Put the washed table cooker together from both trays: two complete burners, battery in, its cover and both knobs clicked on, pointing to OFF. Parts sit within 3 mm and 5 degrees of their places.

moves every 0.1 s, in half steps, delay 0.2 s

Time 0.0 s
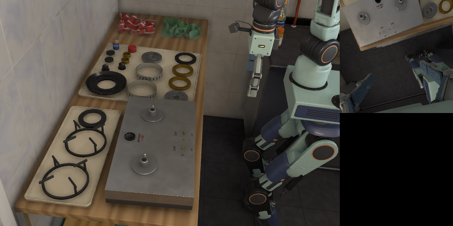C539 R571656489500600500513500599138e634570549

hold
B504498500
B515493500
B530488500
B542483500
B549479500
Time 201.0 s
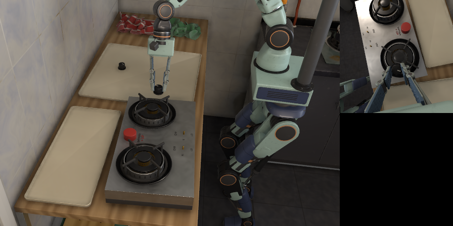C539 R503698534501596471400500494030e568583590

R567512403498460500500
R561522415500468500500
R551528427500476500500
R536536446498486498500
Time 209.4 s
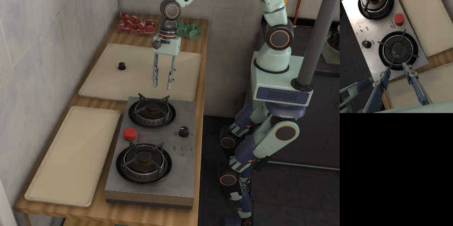C539 R500699552491597478406500535043e574580592

R443514607506574497500
R443516605504576497500
R443520605504574497500
R442520609504574497500
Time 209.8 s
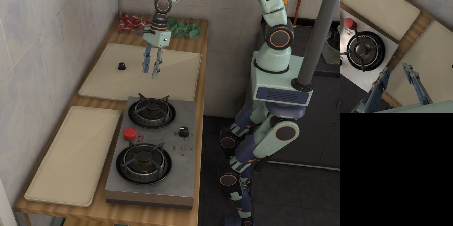C539 R487702576485598488440501580046e569583593

R442522609503574495500
R443526607501572496500
R445530604501568496500
R445532604501564496500
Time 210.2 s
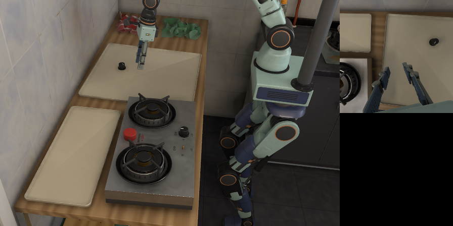C539 R474707600485599498492501600046e558591594

R443536605500560498500
R445540602500552498500
R450544599500546498500
R454548586500538500500
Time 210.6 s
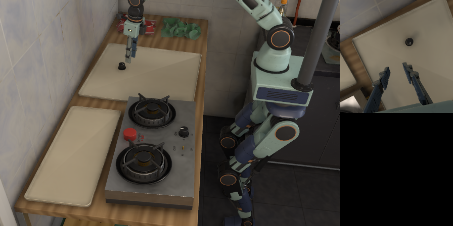C539 R462714623489599504539500592046e544607600

R462546568500526502500
R473544550500514502500
R482540534
R489530516
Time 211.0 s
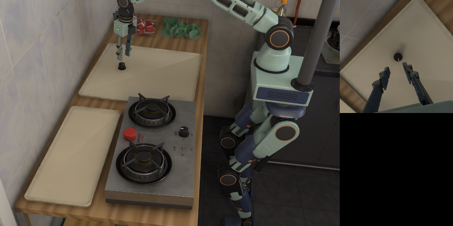C539 R453724641492600506561500579046e536626608

R493520507500500502500
hold
hold
hold
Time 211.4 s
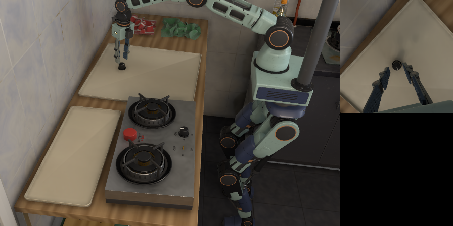C539 R452731644492599506562500579046e535631610

hold
R500514500
R500526500
R500534500
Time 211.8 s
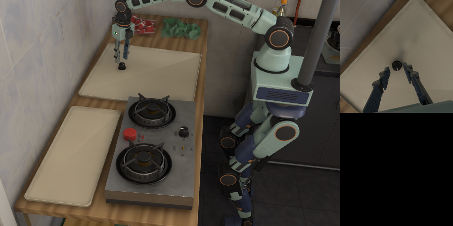C539 R451731644491599506561500579046e535632609

R500532500
R500524500
R500516500500500500476
R500508500
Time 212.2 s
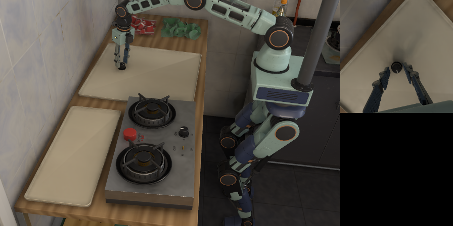C539 R452737644492599506561500579046e534635610

hold
hold
R500500500
hold
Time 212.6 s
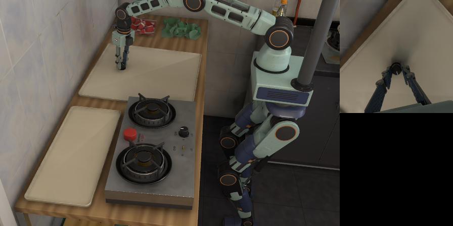C539 R452739644492599506561500579030e533636610

R500496500
R500478500
R502458500
R502446498
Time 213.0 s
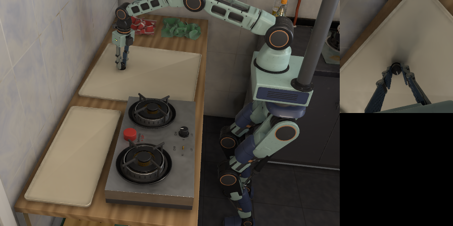C539 R452738644492599506561500579030e534635610

R503444495
R512446477500494498500
R522450457500484500500
R532450433502470500500
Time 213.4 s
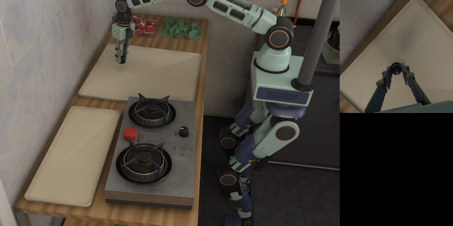C539 R452727643491599506561500579030e536626608

R542452410500458498500
R547458397500448498500
R551464394500438498500
R552468392500430498500
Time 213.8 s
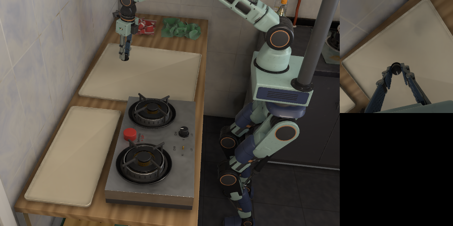C539 R459716627490599504539500592030e545607600

R550472392500428498500
R551476394500424498500
R550480399500424498500
R546482403498424498500
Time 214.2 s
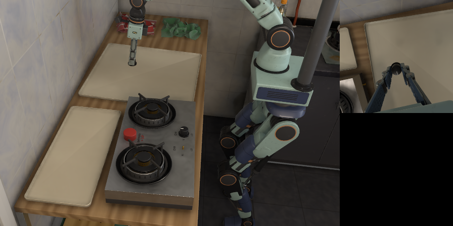C539 R471709603489599499487499599030e555594595

R543484408498426498500
R544484410500424498500
R542486410500424498500
R542488410500424500500
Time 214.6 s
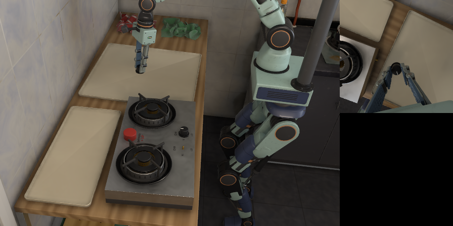C539 R481705582492599493435500576030e562588593

R542490412500426500500
R544490410500424498500
R542492410500424498500
R542492412500426498500
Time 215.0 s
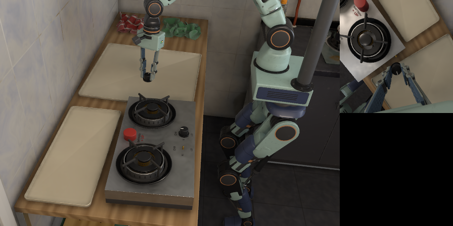C539 R490703562497599490404499527030e564586591

R545492408500426500500
R545494406500426500500
R546496403498424498500
R548496401498424498500
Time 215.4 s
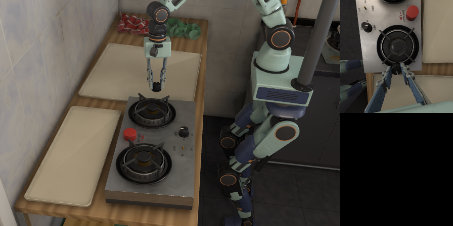C539 R500701542503600491404500471030e564586586

R549496397500424500500
R550500392500428500500
R552504390500432500500
R554508388498436500500
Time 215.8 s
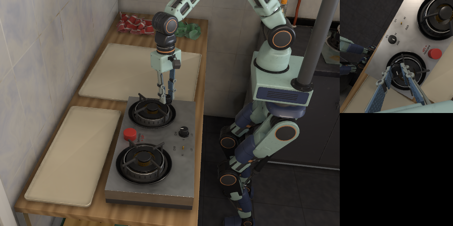C539 R510700520508600494436500423030e559590579

R550510392498444500500
R546516403498456500500
R539522415498466500500
R532526433498480500500
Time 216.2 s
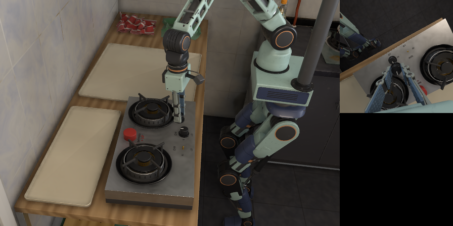C539 R522702496510599498477500403030e555596566

R523530453498492500500
R512526475
R506522489
R501512496
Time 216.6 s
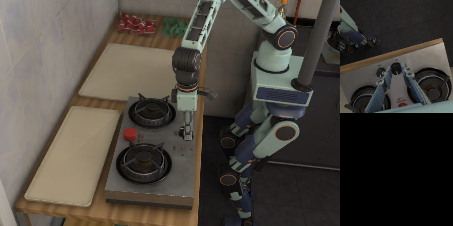C539 R528708483510599499490500401030e553602558

R500504500500500500500
hold
hold
hold
R498504500
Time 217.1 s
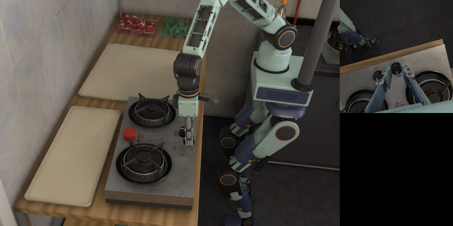C539 R528710482510599498490499401030e552603557

R494506501
R492508502
R493508503
R494506503
R494506503500502500500
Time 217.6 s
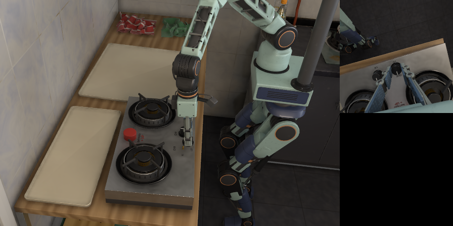C539 R527712483510599499490500401030e552604557

R492506502
R492506502
R493506503
R494508503
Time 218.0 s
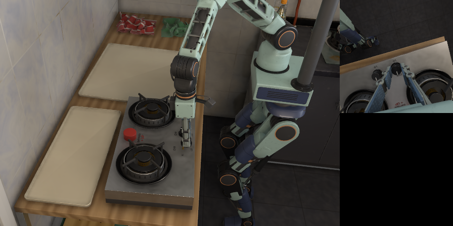C539 R526713483510599498489500401030e551605557

R494508503
R494508501502502500500
R496508501
R500508500500500500500
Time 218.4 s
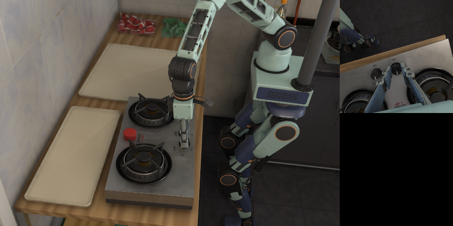C539 R524715484510599499489500401030e550606557

R500508500
R500510500
R500510500
R500510500
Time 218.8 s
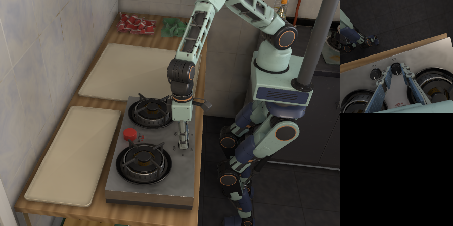C539 R524716484510599499488500401030e549607557

R500510500
R500510500
R500510500
R500510500
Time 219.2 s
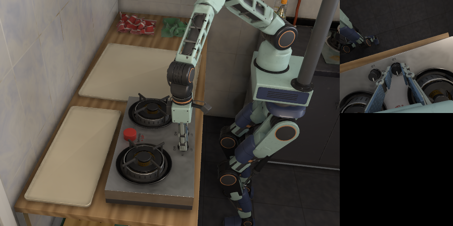C539 R524719484510599499488500401030e549608556

R500506500
R500500500
hold
hold
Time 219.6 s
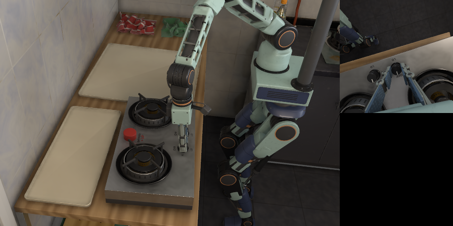C539 R524720484510599499488500401030e549608556

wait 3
R500506500
R500512500
R500516500
R500522500
R500528500
